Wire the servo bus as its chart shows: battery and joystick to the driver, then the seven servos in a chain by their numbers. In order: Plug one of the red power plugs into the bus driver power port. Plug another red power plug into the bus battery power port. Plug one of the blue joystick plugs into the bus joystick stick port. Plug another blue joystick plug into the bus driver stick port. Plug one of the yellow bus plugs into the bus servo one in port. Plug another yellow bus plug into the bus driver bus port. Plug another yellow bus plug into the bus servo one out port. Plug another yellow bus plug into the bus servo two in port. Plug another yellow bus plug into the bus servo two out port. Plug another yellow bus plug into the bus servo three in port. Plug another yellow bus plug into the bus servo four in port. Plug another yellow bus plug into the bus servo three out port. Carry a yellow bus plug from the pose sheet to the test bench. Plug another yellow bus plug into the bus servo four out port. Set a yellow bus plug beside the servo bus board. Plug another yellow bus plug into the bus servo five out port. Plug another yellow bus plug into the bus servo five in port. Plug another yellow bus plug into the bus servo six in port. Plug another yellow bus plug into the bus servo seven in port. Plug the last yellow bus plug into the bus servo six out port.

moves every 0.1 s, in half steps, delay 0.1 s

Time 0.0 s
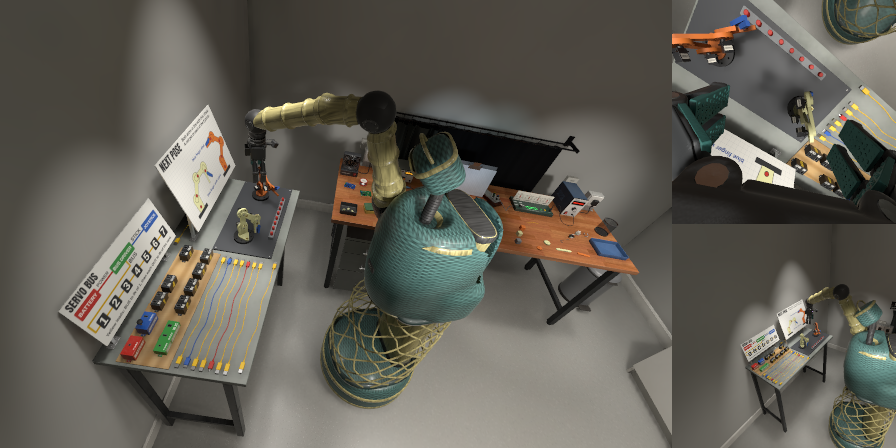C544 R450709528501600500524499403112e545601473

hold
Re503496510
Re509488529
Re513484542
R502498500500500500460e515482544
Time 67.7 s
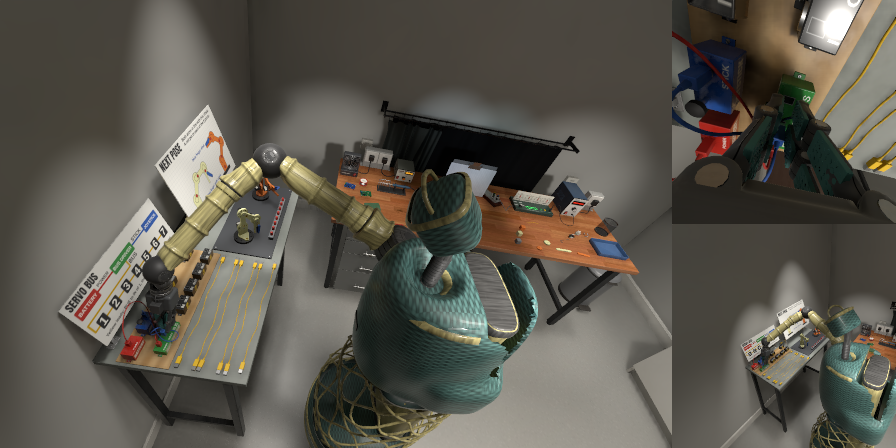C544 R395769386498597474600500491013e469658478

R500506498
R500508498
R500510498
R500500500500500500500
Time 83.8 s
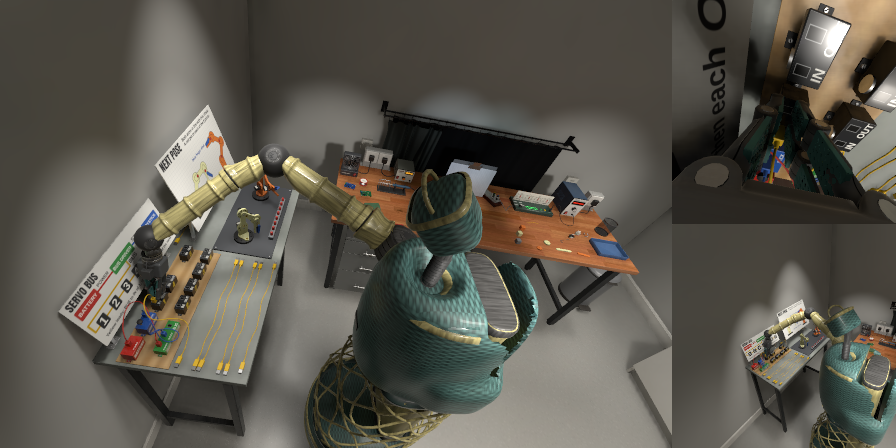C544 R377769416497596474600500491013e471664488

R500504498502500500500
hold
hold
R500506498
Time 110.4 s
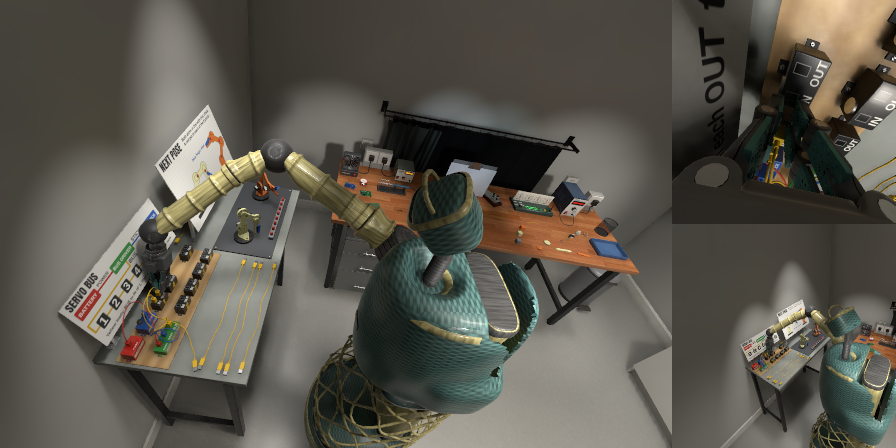C544 R377769423497596473600500491013e473659488

R500528498
hold
R496504500500500500500
R498504498502500498500
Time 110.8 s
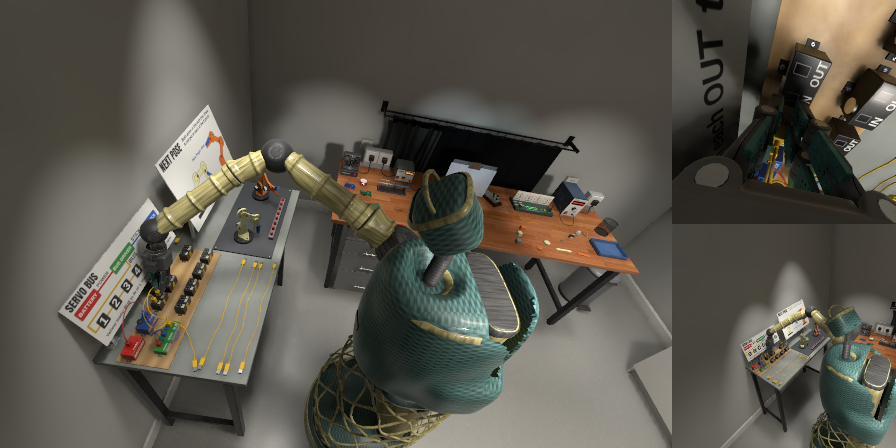C544 R377769423497596472600500491013e473660489

hold
hold
hold
hold
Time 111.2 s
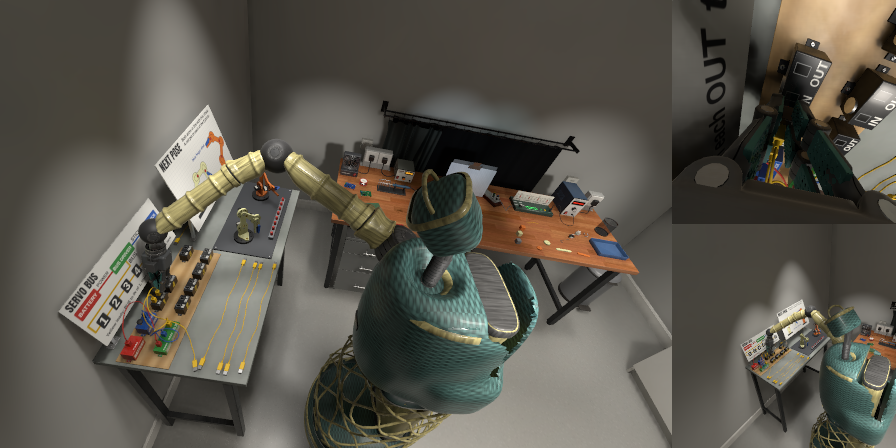C544 R377769423498596473600500491013e473660488

R500500500
hold
hold
hold
hold
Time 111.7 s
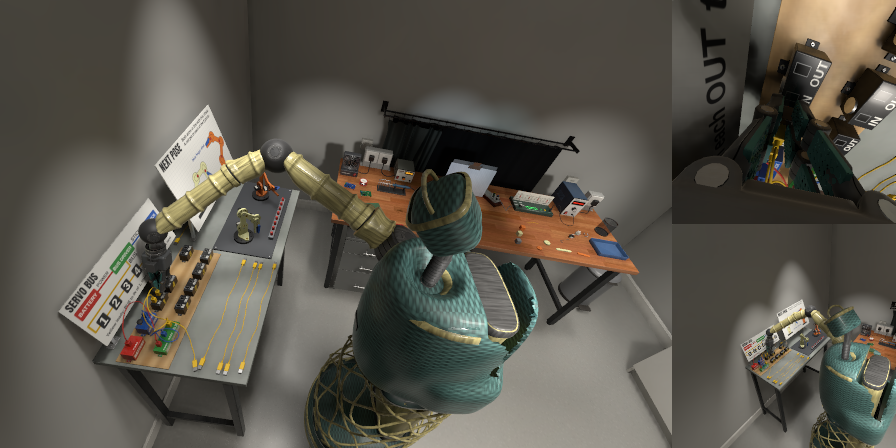C544 R377769423498596473600500491013e473659488

R498500500500500500510
R498500500500500500508
hold
R502500498
R502490498502500500500
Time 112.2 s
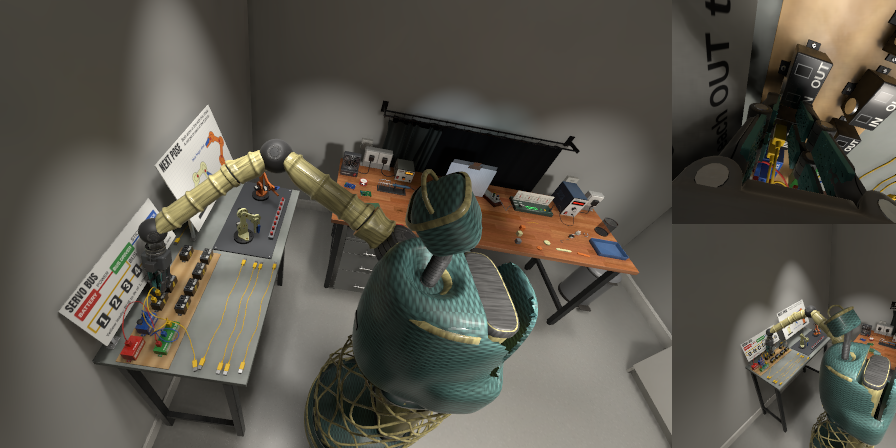C544 R377769423498596473600499491021e473659488

R502470500504500500500
R504438500504502500500
R508400501502506500500
R517392492500518500500
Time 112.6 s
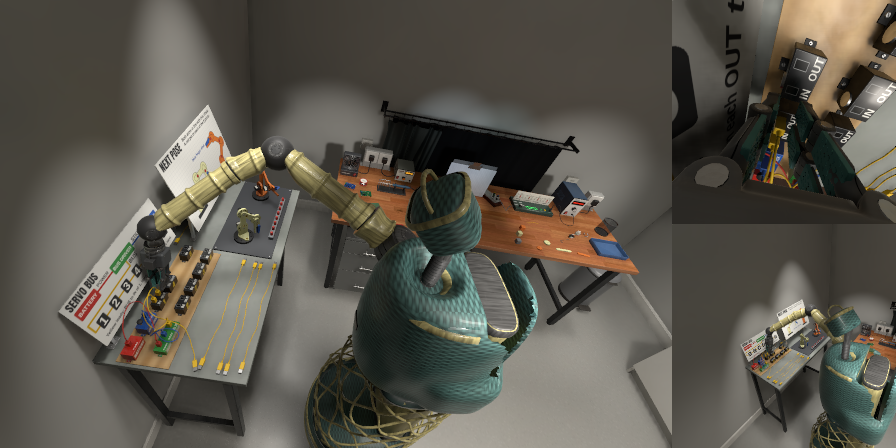C544 R377763423498597475600500491021e475655488

R531418471500534500500e537424494
R544454449500550500500e533420474
R552480433500560498500e530412447
R559492426500564498500e525408420
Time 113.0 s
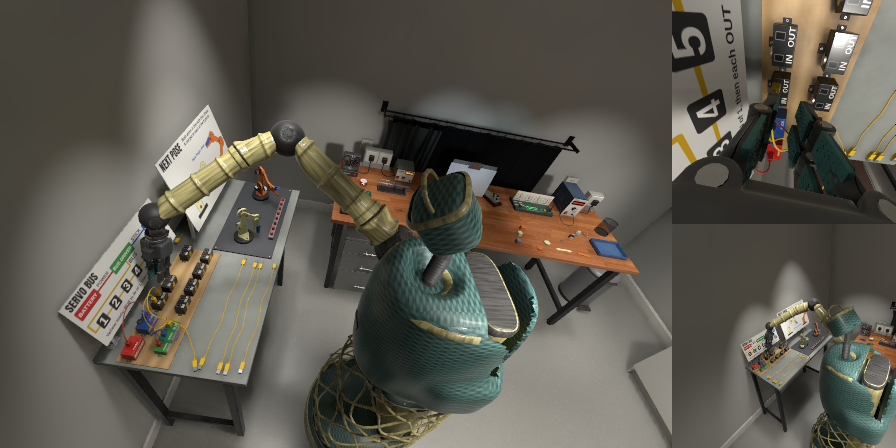C544 R384745418491597476594501467021e482638486

R561498426502566500500e528404396
R560498428500568500500e530406375
R560498428500568500500e534412355
R558498428500566498497e538422341
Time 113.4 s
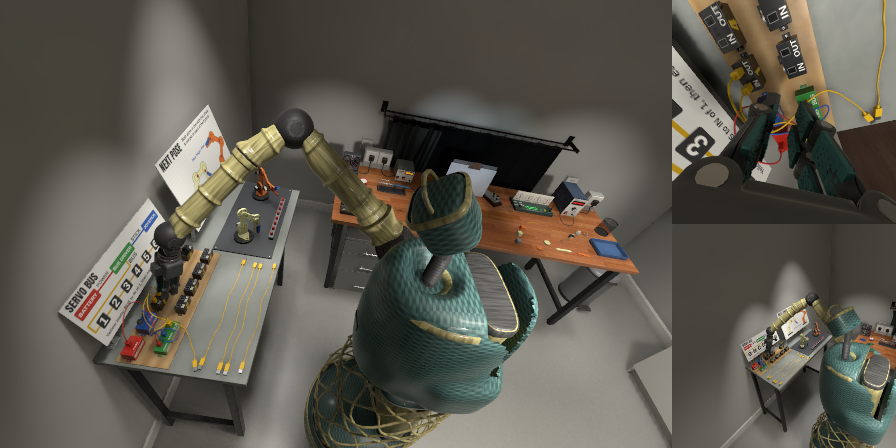C544 R397745402481597483568500426021e488618464

R558500428500566498500e543436330
R558500428503566494500e545452334
R562500429504566484500e537474353
R560500430501566470500e513498399
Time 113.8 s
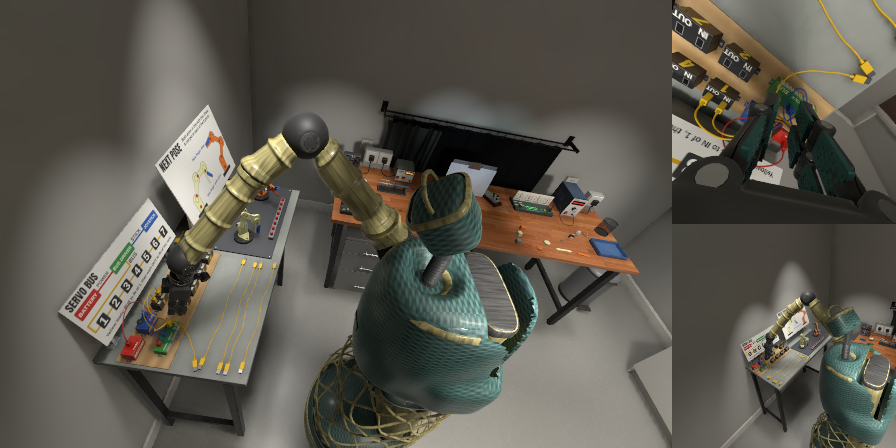C544 R409745387477597494524500403019e498604429

R553502438498566449500e476526461
R542502452489566434500e441550520
R525500471478566427500
R514498485468564428500
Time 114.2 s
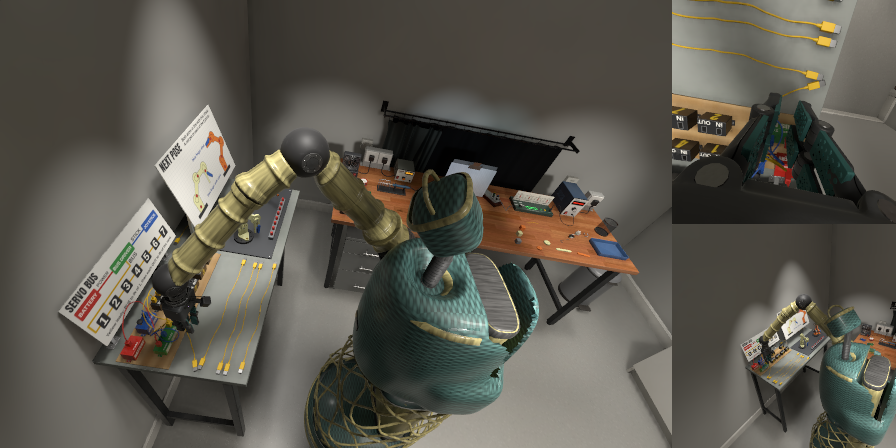C544 R421745374508600498474500403018e495607417

R507498493459564433500
R502504496453566438500
R498516498444566445500
R498534500439564453500
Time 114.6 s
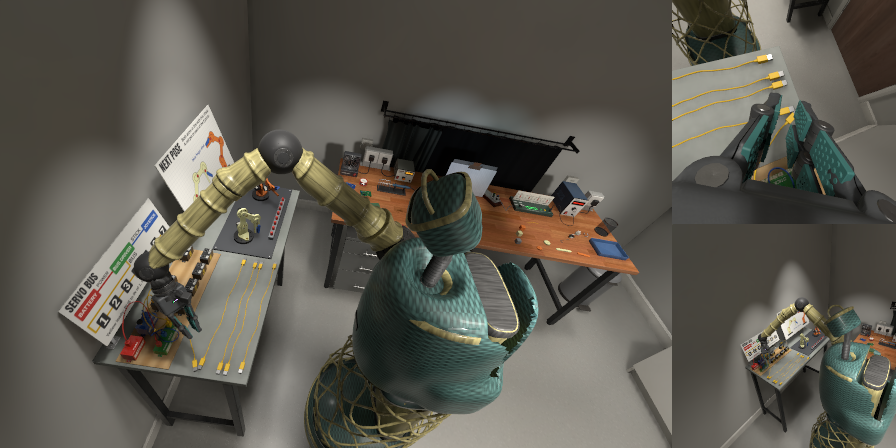C544 R423745371543581460432500427018e480623440

R496552502436562463500
R496564502441556471500
R498574500450546480500
R498578496463534490500
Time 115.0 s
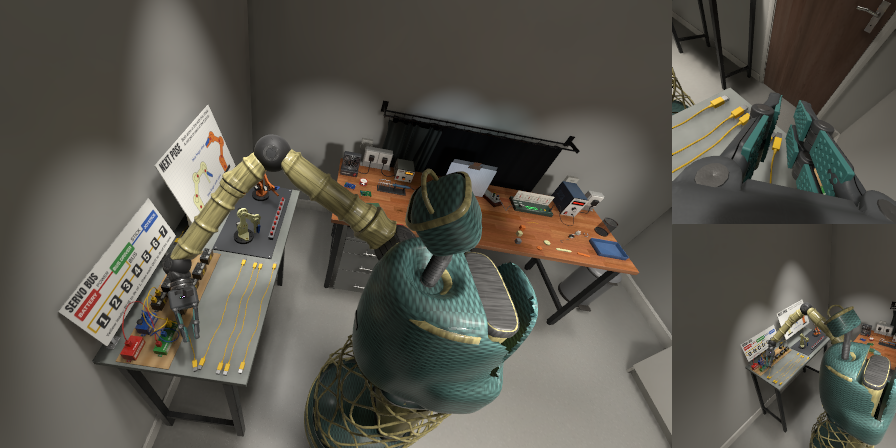C544 R423755370534541415407501463018e471650475

R501578494480518496500
R501570494
R501550494498502502500
R502532496
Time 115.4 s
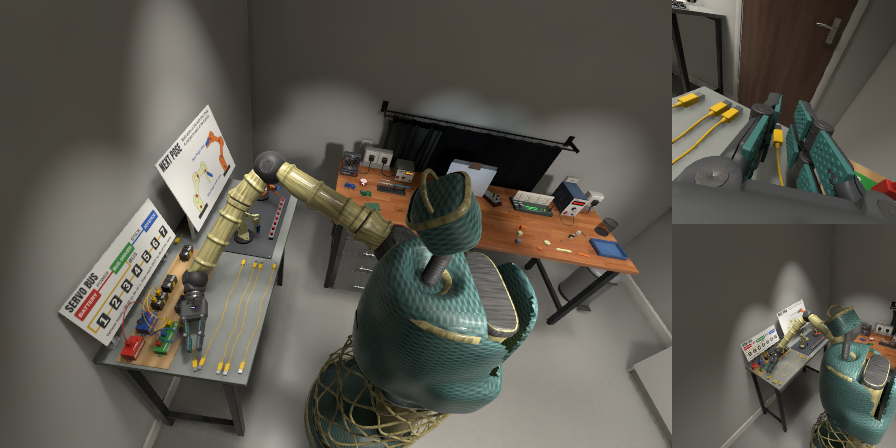C544 R423770368522525406403501477018e468672486

hold
hold
hold
R500500500
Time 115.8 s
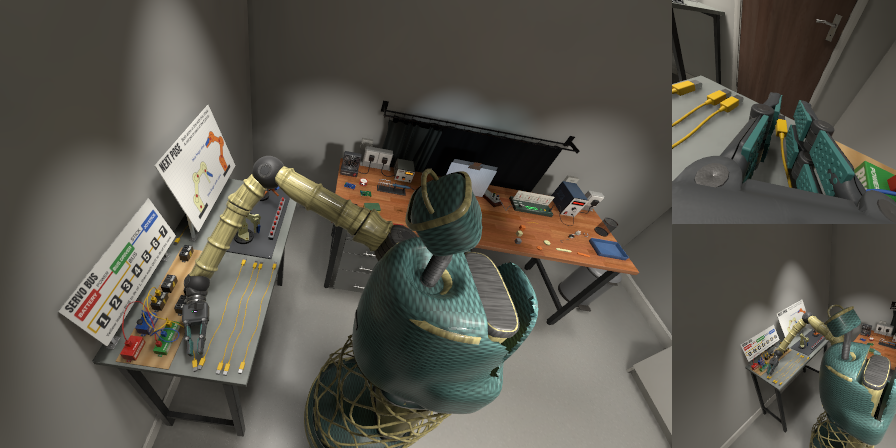C544 R423775368521524405402501478018e467676486

R498500500500500500507
R496500498
R497502494502502502500
R497508490
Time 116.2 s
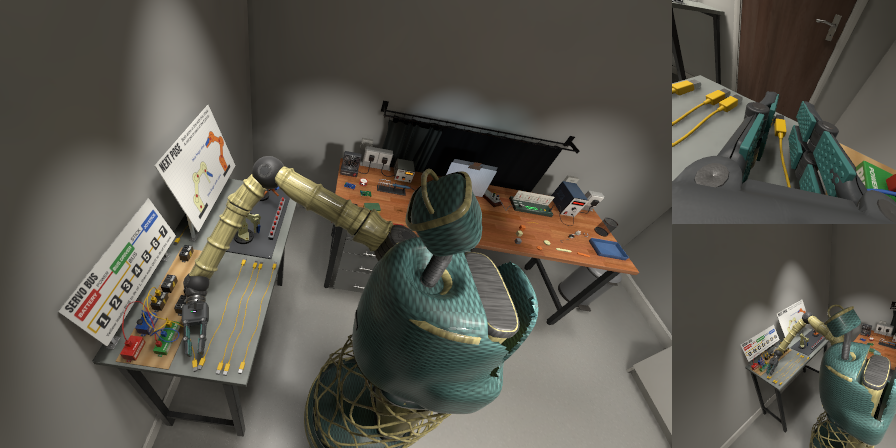C544 R423775368521524405402501478025e467676486

R497510488
R500508486502500500500
R504504484
R506502483
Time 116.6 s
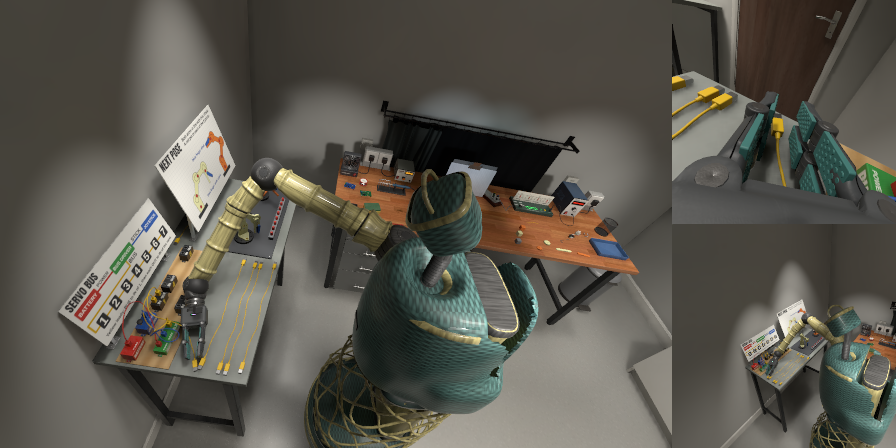C544 R422776366520526406402500479025e466677484

R504502482
R502504486
hold
R502502498
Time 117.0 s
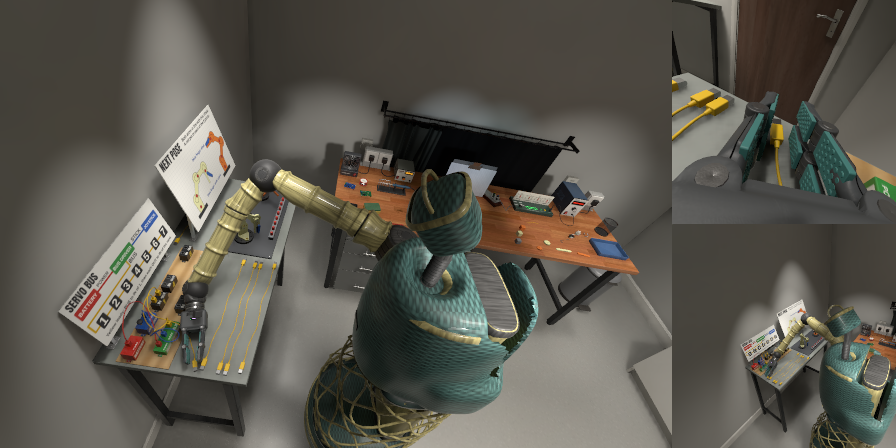C544 R423777362520526406402500479025e465677482

R502500498500500500475
hold
hold
R500500500
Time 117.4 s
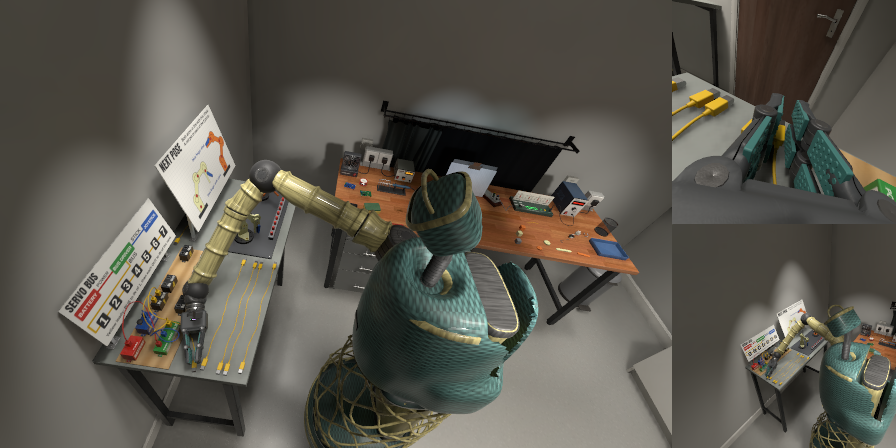C544 R423777362520526406402500479013e465678482

hold
hold
R500486500
R500466500
R502436504504500500500
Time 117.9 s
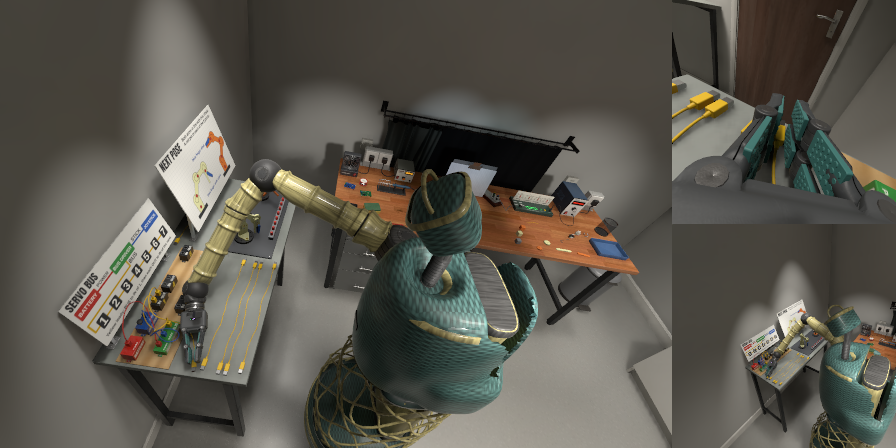C544 R423775362520526406402500479013e465677482

R500412514510502503500e530418517
R504396539524504505500e552394540
R503394561536506506500e571378550
R495402578545508507500e579366533
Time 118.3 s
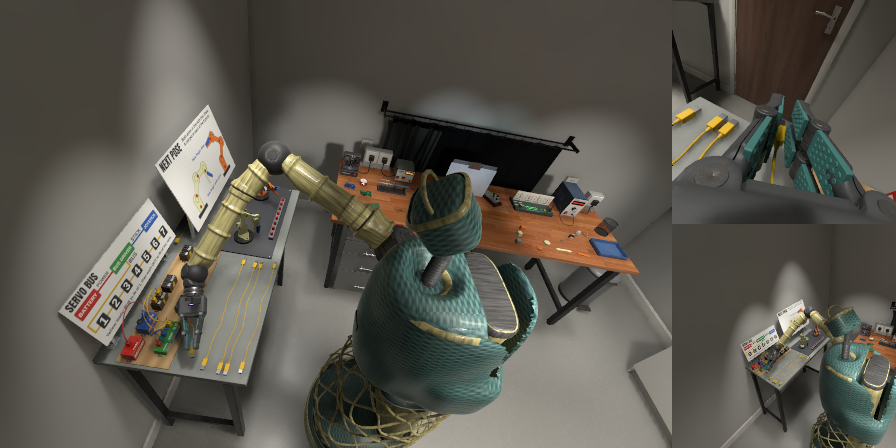C544 R423756368517538409402500482013e472661487

R486416585551508508500e578364505
R462436590558508506500e563360455
R433458595562510505500
R412478581564512505500e520388359
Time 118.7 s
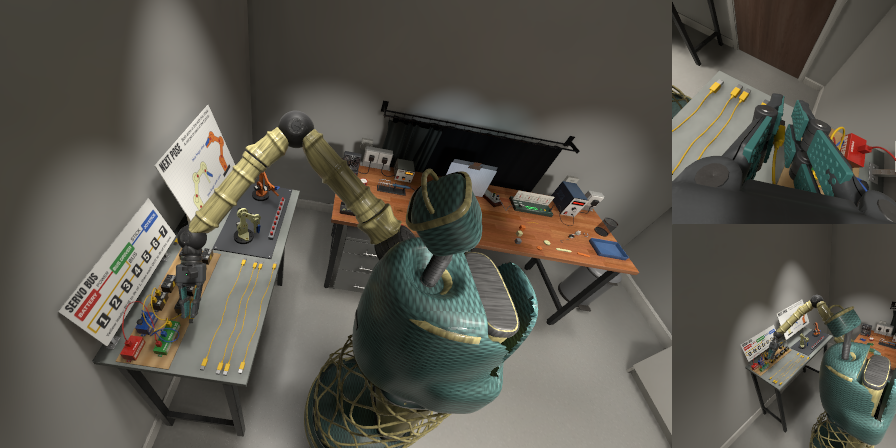C544 R418740387508569428401500488013e488633489

R405492560566512505500e498428353
R419502537568512504500e486456354
R445504522568512502500e486468354
R471514509566512501500e488480354
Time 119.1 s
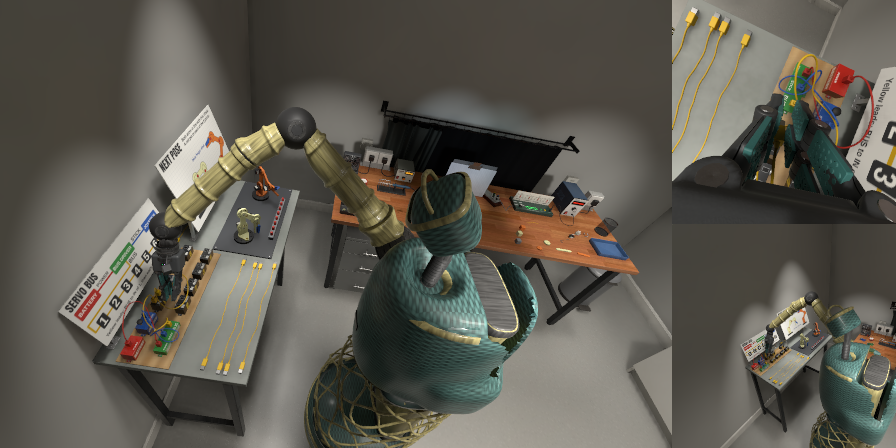C544 R401739399502594467400501498013e489616462

R490526503566512499500e486496358
R498546502563510499500e480514355
R500566504555508498500e477530350
R500576502540506498500e474542374
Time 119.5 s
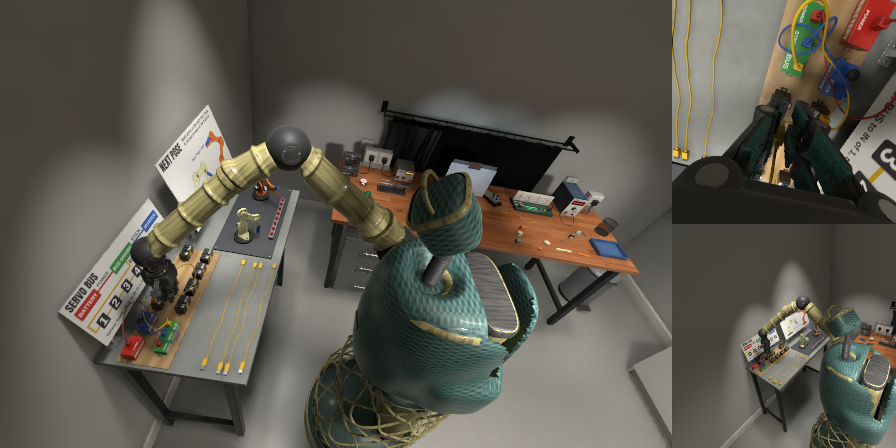C544 R398746400501599511400500506013e486615433

R500574498524504499500
R500560500510502499500
R502540500
R502522500
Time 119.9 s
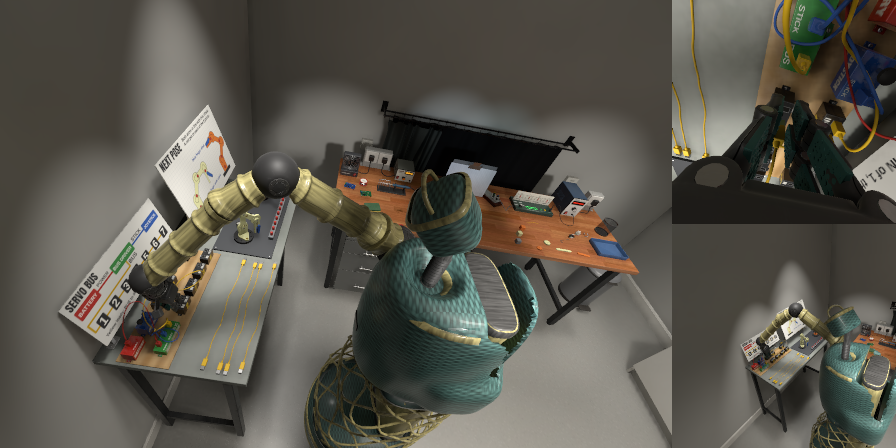C544 R398760400503597526400500509013e481624415

hold
hold
hold
hold
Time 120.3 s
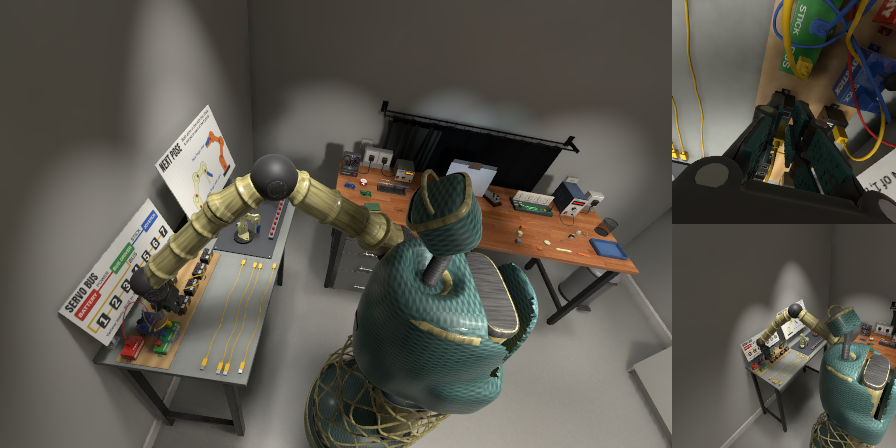C544 R398762400502597526400500509013e480625414

hold
hold
hold
hold
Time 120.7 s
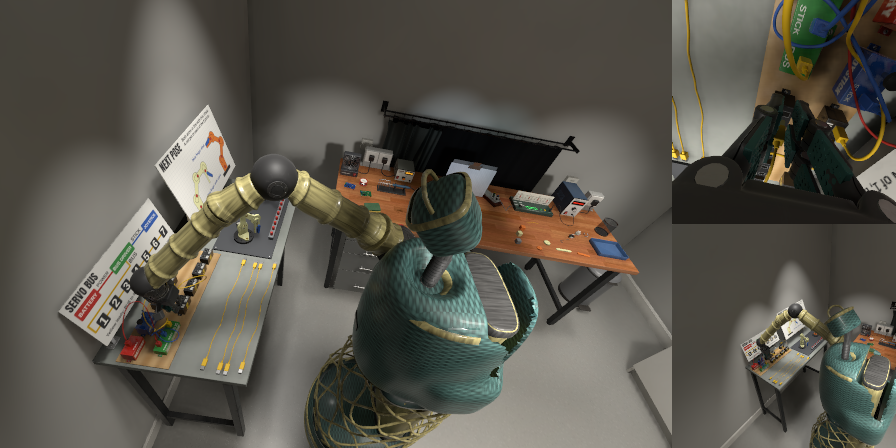C544 R398762400503597526400500509013e480625414

hold
R500502500
R498506500502500500500
R496510502
R496512500502500500500
R496510500502500500500
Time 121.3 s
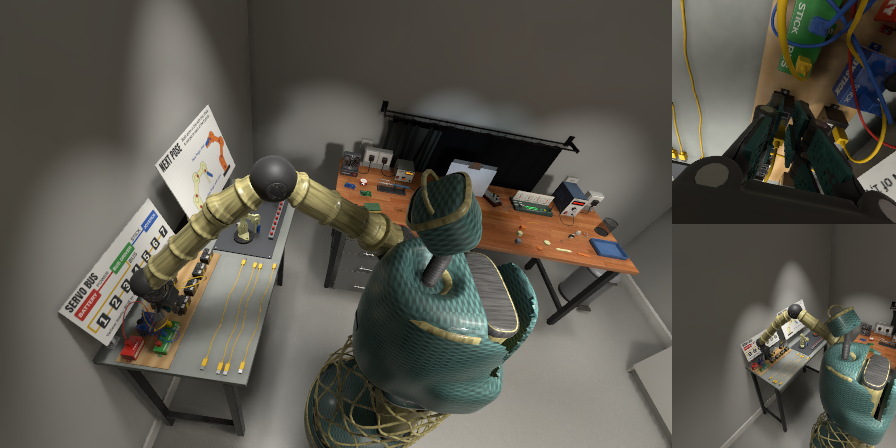C544 R397763400503596526400500509013e480626413

R498510500502500500500
R498510500502500500500
R498510500
R498510500
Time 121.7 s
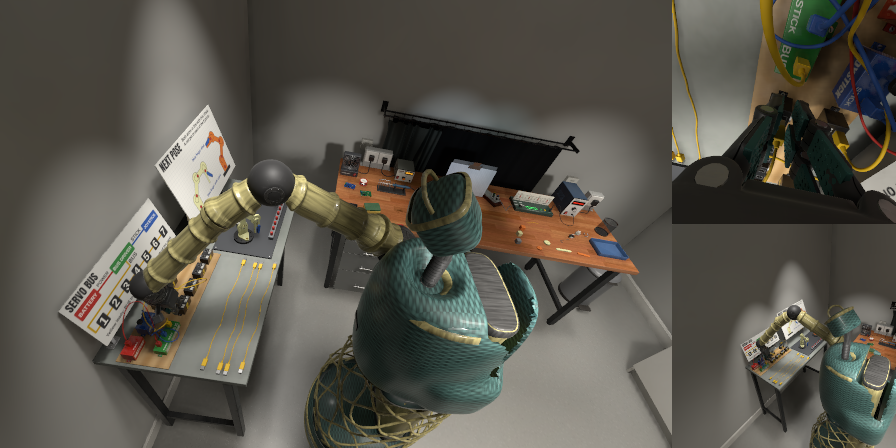C544 R397765400503596528400500509013e478628412

R500510500
R502510500
R502512502
R500514502e493510507
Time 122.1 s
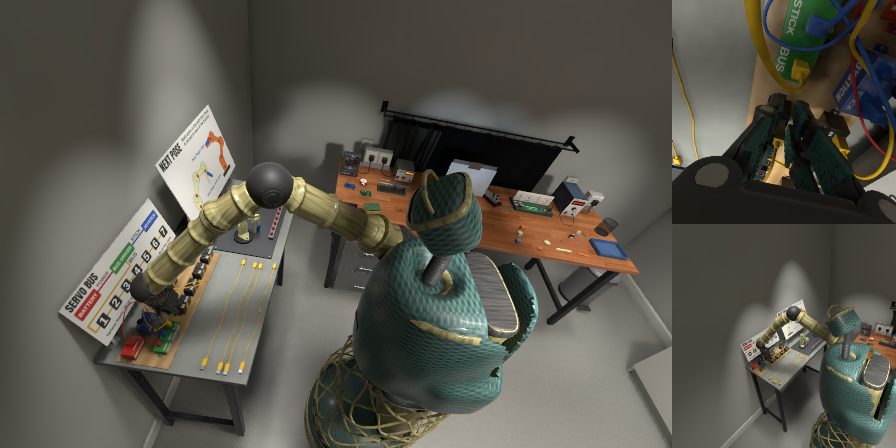C544 R397767400502596528400500509013e478629411

R500516502
R500518502
R500520502
R500524502
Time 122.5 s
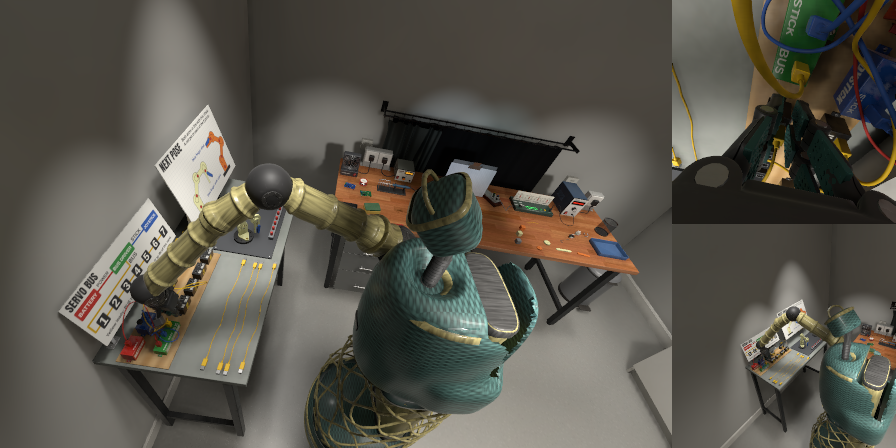C544 R397768400502596529400500509013e477631411

R502520502
R502526502
R502530502
R498502500498500500500
